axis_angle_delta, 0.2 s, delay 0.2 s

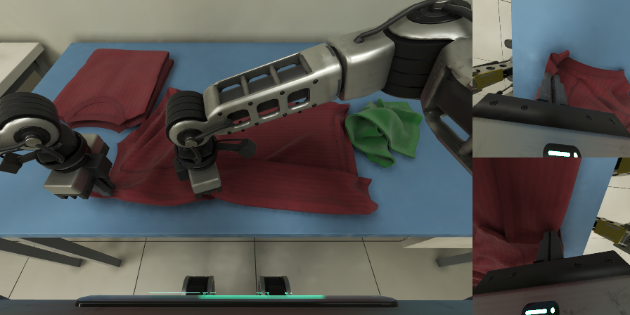R 319 64 837, 0 -1 -100, -95 -31 0, 2. L 313 280 840, 0 0 -100, 100 -1 0, 5. Base. Head 0 56. Camera 111 0 1261, 56 0 -83, 0 -100 0

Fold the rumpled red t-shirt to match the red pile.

right position: -0.5 0.1 0.0; rotation: -0.01 0.03 1.00 1.5; gripper: 0.0
left position: 0.0 0.1 -0.4; rotation: -0.19 0.83 -0.52 0.1; gripper: 0.0
base: 0.0 0.0 0.0
